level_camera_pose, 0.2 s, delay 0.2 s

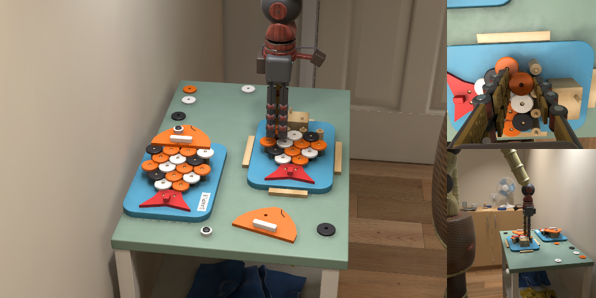R 106 813 1346, 0 100 0, 15 0 99, 34. Base. Camera 1669, -1 55 84, 100 2 0
R527703587500600500515500599034 B500500500

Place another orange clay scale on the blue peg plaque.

R527705586500600500515500599029
